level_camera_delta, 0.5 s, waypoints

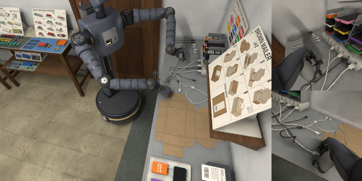R 167 1029 810, 7 94 33, 98 0 -20, 1, tips 19 35 105, 19 56 107, 6 45 63, -11 43 56, -22 42 51. L 351 949 1097, 47 87 -17, -34 0 -94, 5, tips 20 -32 107, 19 -58 109, 6 -46 63, -11 -43 56, -22 -42 50. Base. Camera 1804, -5 77 63, 100 6 0

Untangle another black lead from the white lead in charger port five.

R500500506500503500499t501513493i503487492m500500500r500500500l501499501 L548528544500478499495t500490495i502511494m500500500r500500500l501500500 B500500500
